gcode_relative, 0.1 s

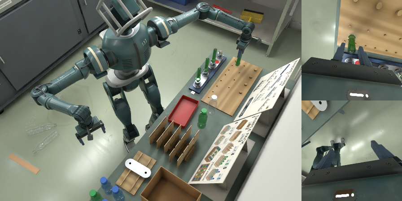R 356 -419 199, 0 0 -100, 0 -100 0, 110. L 314 676 114, -1 0 -100, 35 -94 0, 40. Base. Camera 1092 -471 1350, -52 29 -80, 55 83 -6

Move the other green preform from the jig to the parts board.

T2 G91 G1 X-0.4 Y-1.9 Z24.5
